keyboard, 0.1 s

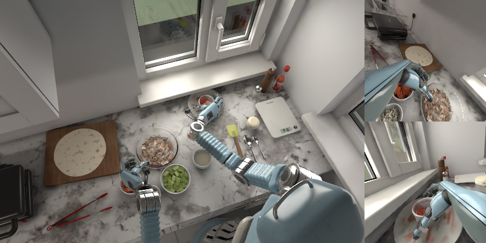R 137 1153 732, -36 61 70, 86 -7 51, 108, tips 16 25 127, 25 151 127, 7 151 127, -11 151 123, -28 154 104. L -166 1001 339, 43 50 75, 88 -41 -24, 48, tips 16 -57 128, 25 -122 127, 6 -122 127, -11 -123 122, -27 -126 106. Camera 1194, 1 88 47, 100 -1 0

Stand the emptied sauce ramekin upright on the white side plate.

R> r2 L> x1
